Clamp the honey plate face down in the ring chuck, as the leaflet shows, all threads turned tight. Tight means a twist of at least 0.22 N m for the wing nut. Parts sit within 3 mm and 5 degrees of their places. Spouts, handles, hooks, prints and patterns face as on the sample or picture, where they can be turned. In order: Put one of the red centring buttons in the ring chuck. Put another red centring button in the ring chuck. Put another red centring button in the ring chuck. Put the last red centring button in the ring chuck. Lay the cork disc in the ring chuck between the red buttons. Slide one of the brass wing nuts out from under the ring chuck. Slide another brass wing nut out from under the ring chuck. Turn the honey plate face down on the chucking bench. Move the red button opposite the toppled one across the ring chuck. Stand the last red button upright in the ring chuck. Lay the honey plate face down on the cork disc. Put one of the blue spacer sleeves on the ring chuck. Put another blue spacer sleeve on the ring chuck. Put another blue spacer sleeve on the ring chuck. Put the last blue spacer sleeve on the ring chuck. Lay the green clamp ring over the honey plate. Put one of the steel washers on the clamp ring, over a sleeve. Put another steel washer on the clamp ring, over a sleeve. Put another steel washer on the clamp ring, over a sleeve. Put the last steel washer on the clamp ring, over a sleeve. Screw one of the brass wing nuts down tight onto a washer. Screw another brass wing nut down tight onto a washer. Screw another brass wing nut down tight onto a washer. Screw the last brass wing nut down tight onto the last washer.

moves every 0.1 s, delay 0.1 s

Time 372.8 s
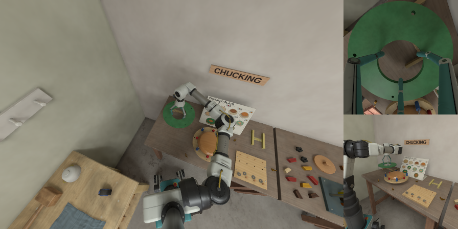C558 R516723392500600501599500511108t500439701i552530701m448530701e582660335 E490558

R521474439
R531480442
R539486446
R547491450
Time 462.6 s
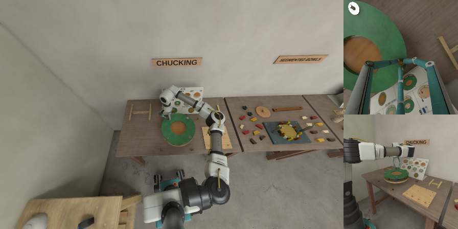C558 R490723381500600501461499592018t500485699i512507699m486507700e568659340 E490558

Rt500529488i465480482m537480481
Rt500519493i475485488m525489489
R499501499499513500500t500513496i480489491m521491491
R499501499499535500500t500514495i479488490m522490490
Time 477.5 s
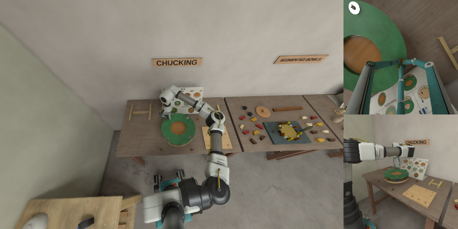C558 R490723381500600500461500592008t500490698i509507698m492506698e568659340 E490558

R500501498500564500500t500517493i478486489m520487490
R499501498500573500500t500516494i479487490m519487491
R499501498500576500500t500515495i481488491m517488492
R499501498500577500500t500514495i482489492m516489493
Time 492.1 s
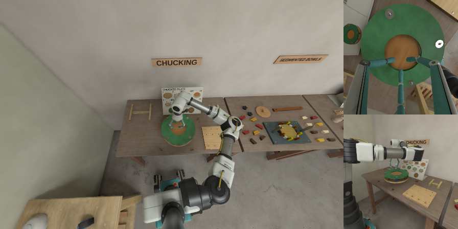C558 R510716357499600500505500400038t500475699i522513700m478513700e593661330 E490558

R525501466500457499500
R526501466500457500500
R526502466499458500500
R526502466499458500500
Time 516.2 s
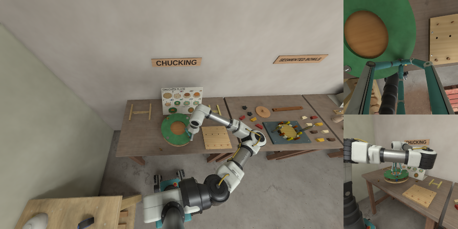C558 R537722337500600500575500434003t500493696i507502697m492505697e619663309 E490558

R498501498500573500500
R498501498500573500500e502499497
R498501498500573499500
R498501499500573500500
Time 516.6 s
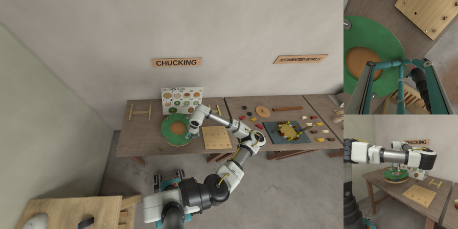C558 R536722337500600500506500400003t500493696i508502697m492505697e619664309 E490558

R498501499500573500500
R498501499500573500500
R498501499500573500500
R499501499500573500500e502499497
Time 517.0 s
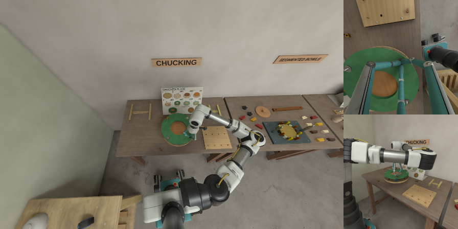C558 R536722337500600500434500425003t500494696i508501697m493505697e619664309 E490558

R499501499500573500500
R499501499500569500500t500519491i470487484m527483485
R499501499500550500500t500510495i480492491m517488491
Rt500492501i501504499m497500499
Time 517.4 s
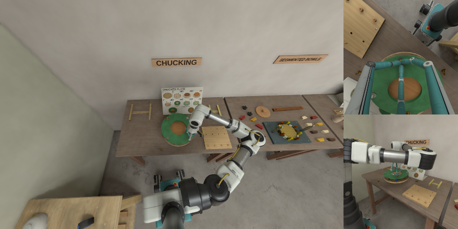C558 R536722337500600500400500492003t500493696i508501697m493506697e619664309 E490558

R499501499500509500500t500479503i515513502m483508502
R500500499500498500500t500476504i519515503m480510503
R500500499500487500500t500477504i520517504m481510504
R499499499500477500500t500494501m493504501
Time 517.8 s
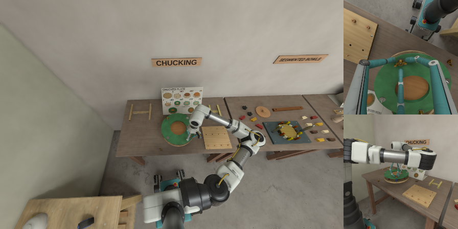C558 R536723337500600500400500505041t500472699i523513699m477513699e619664309 E490558

R499499499500460500500t500501500i501501500m499500500
R499499499500445500500i497498500m502499500
R499499499500434500500i496497500e503496497
R499499498500429500500i498498500
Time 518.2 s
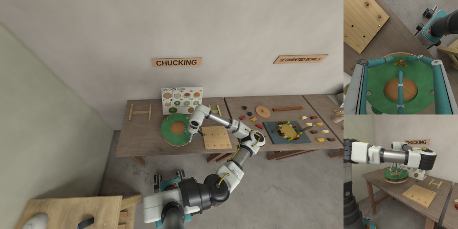C558 R537723337500600500407500463048t500470700i527516700m474515699e619665309 E490558

R499499498500428500500
R499498499500427500500
R499498499500427500500
R499498499500427500500
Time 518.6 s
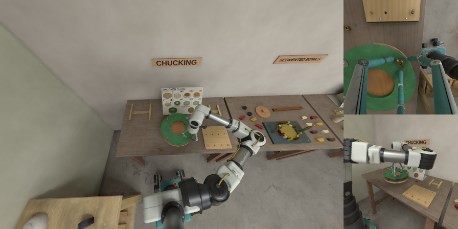C558 R537723337500600499460499408046t500470700i526515700m475514700e619664309 E490558

R499499499501427500500
R499499499501427500500
R499499499500427500500e503497497
R499499499500427500500
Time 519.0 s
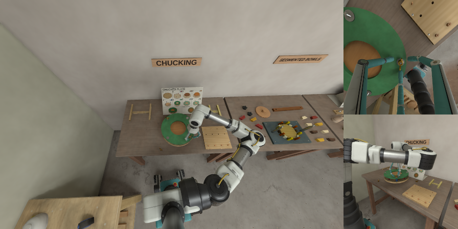C558 R537723337500600500537500407046t500470700i526515700m475514700e619664309 E490558

R499499499500427500500
R499499499500427501500
R499499498500427501500
R499499499500427500500
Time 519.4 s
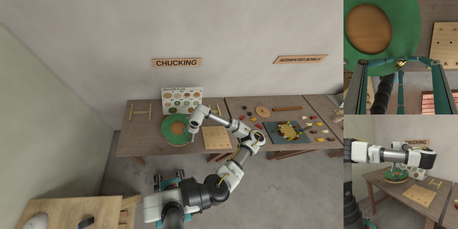C558 R537723337500600500592500461046t500470700i526515700m475514700e619664309 E490558

R499499499500427500500
R499499499500427500500e502497498
R499499499500427500500
R499498499500429500500t500503500i497498500m503499500
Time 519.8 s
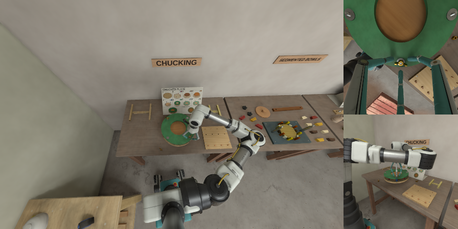C558 R537723337500600500592500538046t500470700i526515700m475514700e619664309 E490558

R499499498500441500500t500508500i492496500m508496500
R499499498500456500500t500512500i489494500m511494500
R499499498500474500500t500512500i489494500m511494500
R499499499t500503500i499499500m501499500
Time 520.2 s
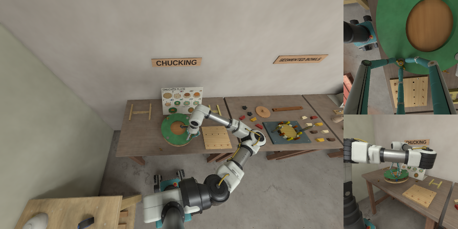C558 R537723337500600500553500585027t500480700i517510700m483510700e619663309 E490558

R499499499500495500500t500509497i489494496m511494496
Rt500519493i477487490m523486490
Rt500529488i465479482m535479482
Rt500523490i470482485m529483485
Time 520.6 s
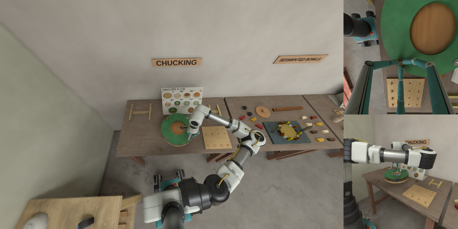C558 R537723337500600500546500589008t500489697i509506698m491504697e619664309 E490558

R498500499500504500500t500514494i477486489m522489489
R498500498500522500500t500515494i476485488m524488488
R498500498500543500500t500516494i475485488m525487488
R497500498500560500500t500517493i473484487m526487487
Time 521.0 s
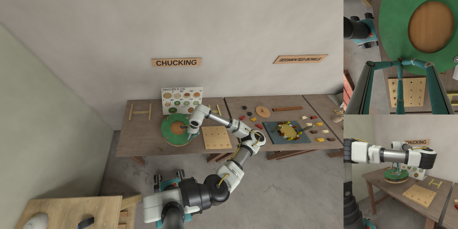C558 R537722337500600500555500583004t500493696i508505697m493502697e619663309 E490558

R497500498500569500500t500518493i472483486m528486486e503499497
R497500499500572500500t500519492i471482485m529485485
R497500499500573500500t500520491i470482484m530484484
R497500499500574500500i469481483m531484483
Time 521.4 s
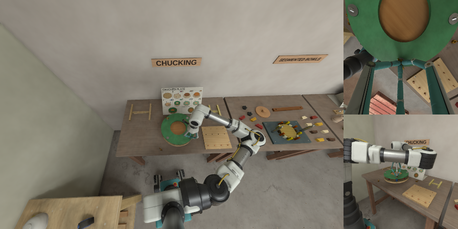C558 R536722337500600500596500527003t500493696i508505697m493503697e618664309 E490558

R497500499500574500500
R497500500500574500500
R497500500500574500500e503500497
R498501500500574500500
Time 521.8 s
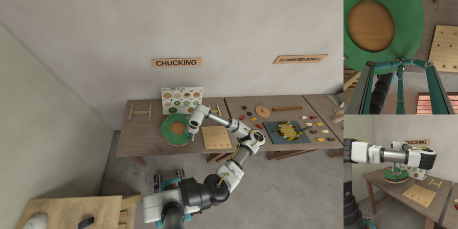C558 R536723337500600500587500450003t500493696i508505697m493503697e618664310 E490558

R498501500500574500500
R498501500500574500500
R498501500500574500500
R498501500500574500500
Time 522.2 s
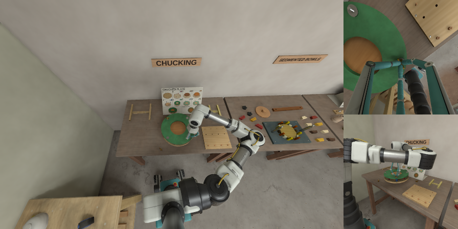C558 R536723337500600500526500403003t500493696i508505697m493503697e618664310 E490558

R499501500500573500500e503500496
R499501500500573500500
R499501500500574500500
R499501500500574499500
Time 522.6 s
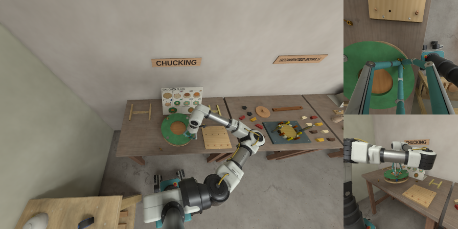C558 R536723338500600500450500413003t500493696i509505697m494503697e618665310 E490558

R499501500500574499500
R500501499500574499500e503499497
R500501499500570500500m529485484
R500501498500551500500t500511495i479489490m519491490
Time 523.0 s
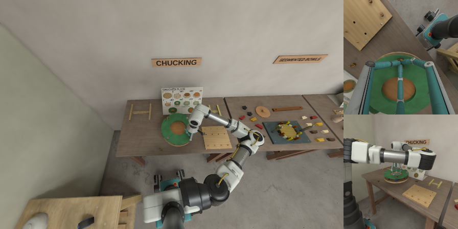C558 R536723338500600500403500474003t500492696i509504697m494502697e618665310 E490558

Rt500493501i500501499m498503499
R499500498500510500500t500480503i515509502m483511502
R499500497500499500500t500477504i518512503m480514503
R499500497500488500500t500475504i519511503m479515504
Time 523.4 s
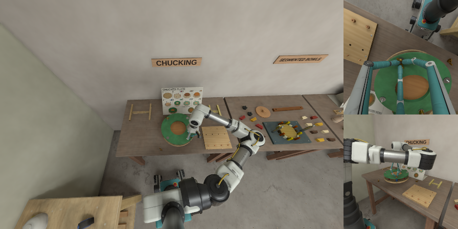C558 R536723337500600499400500507022t500481698i515508698m486507697e618664309 E490558

R499499498500477500500t500493501i507504501m492505501
R499499499500460500500t500501500i501500500m499500500
R499499499500445500500i498499500
R500499499500434500500m502499500
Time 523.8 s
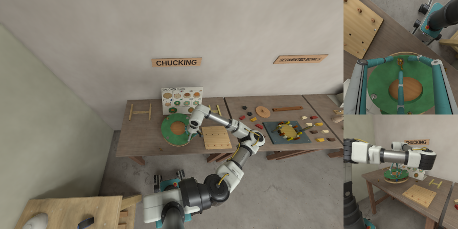C558 R536723337500600499402500479049t500469700i527515699m473516699e618665309 E490558

R499499499501429500500e503497497
R499499499501428500500
R499499499500427500500
R499498499500427500500
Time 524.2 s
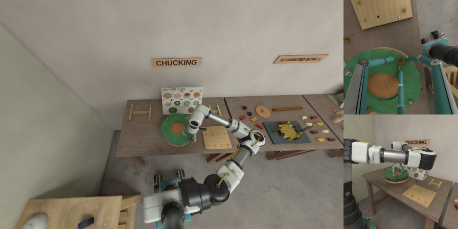C558 R536723337500600500443500418047t500470700i526515699m474515699e619664309 E490558

R499498499500427500500
R499499499500427500500
R499499498500427500500e505497496
R499499498500427500500
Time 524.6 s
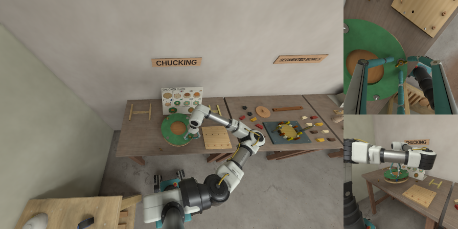C558 R536723337500600500518500402047t500470700i526515699m474515699e618664309 E490558

R499499499500427501500
R499499499500427501500
R499499499500427500500
R499499499500427500500
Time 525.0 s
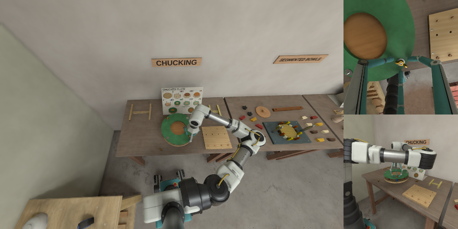C558 R536723337500600499583500444047t500470700i526515699m474515699e619664309 E490558

R499499499500427500500
R499499499500427500500e503496497
R499499499500427501500
R499498499500427501500
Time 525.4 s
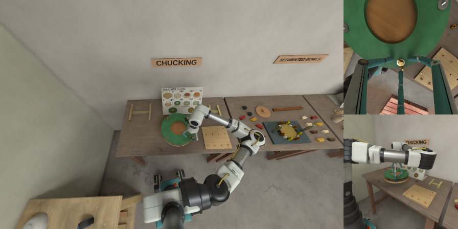C558 R536723337500600500598500519047t500470700i526515699m474515699e618664309 E490558

R499499498500429500500t500503500i498499500m502499500
R499499499500441500500t500508500i493496500m507496500
R499499499500456500500t500512500i490494500m510494500
R499499499500474500500t500512500i490494500m510494500
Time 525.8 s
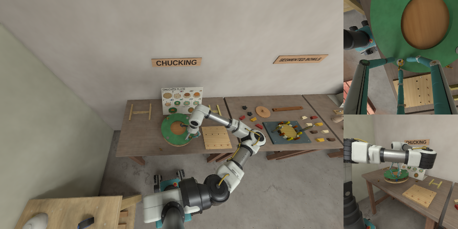C558 R536723337500600500561500579037t500476700i522512699m478513699e619663309 E490558

Rt500511500i490495500m510494500
R499499498500495500500t500507498i491495497m508495497
Rt500517494i478487491m521488492
Rt500526488i468480483m532482483
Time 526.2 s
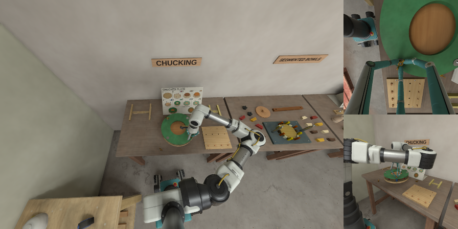C558 R536723337500600500547500588013t500487699i510508699m489507698e619664309 E490558

Rt500527488i470479483m533480482
R499499499500504500500i473480485m531481484
R499500499500522500500t500521491i472481485m529483485
R499501499500543500500t500522491i471481484m530482484
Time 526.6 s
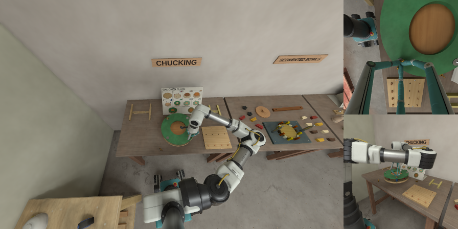C558 R536722337500600500548500588004t500493696i506506697m493505697e619663309 E490558

R499501499500560500500i472482484m529482484
R499501499500569500500t500521491i472482485m528483485e503499496
R499501499500572500500
R499501499500573500500i473483486m527483486
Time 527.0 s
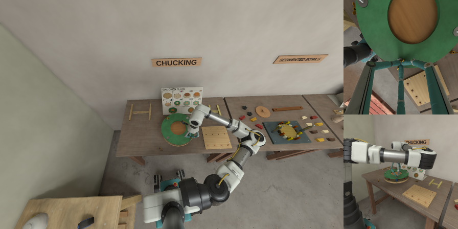C558 R536723338500600500589500545003t500493696i506505697m493505697e619664309 E490558

R499501499500574500500
R499501499500574500500
R499501499500574499500
R499501499500574499500t500520492i474483486m526484486e502500498
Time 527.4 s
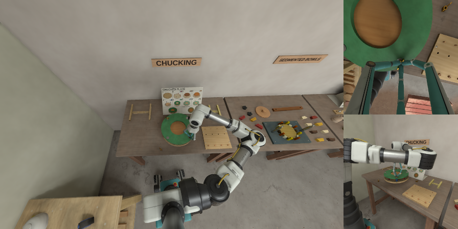C558 R537723338500600500595500468003t500493696i506505697m493505697e619664309 E490558

R499501499500574500500
R499501499500574500500
R499501499500574500500
R499501499500573500500
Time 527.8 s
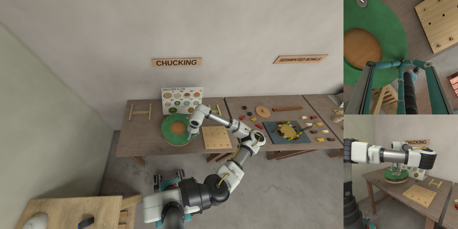C558 R537723337500600500544500410003t500493697i506505697m493505697e619664309 E490558

R499501499500573499500
R499501498500573499500e503499497
R499501498500574499500
R499501499500574500500
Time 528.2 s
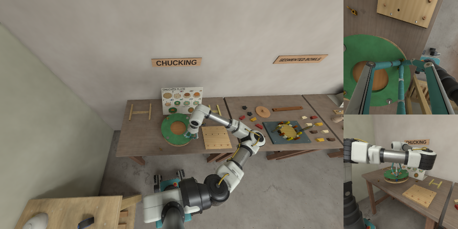C558 R537723337500600500468500405003t500493697i506505697m493505697e619665309 E490558

R499501498500574500500
R499501498500574500500
R499501498500574500500
R499501498500570500500t500519492i475484487m525484487e502500497
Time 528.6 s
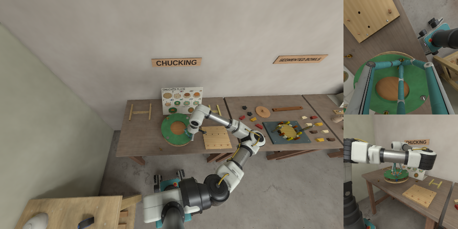C558 R537723337500600500410500456003t500493697i506505697m493505697e619665309 E490558

R499501499500551500500t500510496i485490492m515490492
R499501499500528500500t500492501i504501500m497501500
R499501499500509500500t500480503i518509502m483509502
R500501499500498499500t500477503i520511503m480511503
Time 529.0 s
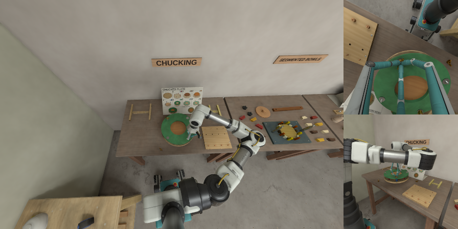C558 R536723337500600500400500506004t500491696i507504696m493505697e619664309 E490558

R500500499500488499500t500479503i518510503m481510503
R499499499500477500500t500494501i506503501m493503501
R499498499500459500500t500501500m499500500
R499499499500443500500m502499500
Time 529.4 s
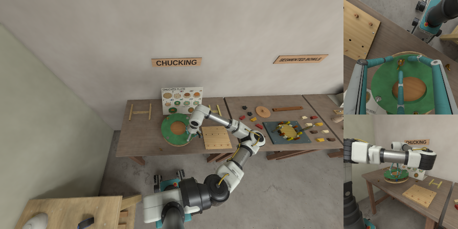C558 R537723337500600500400500492050t500468700i526515700m473516700e619665309 E490558

R499499499500432500500
R499499499500427500500e503497497
R499499499500424500500
R499499499500424500500
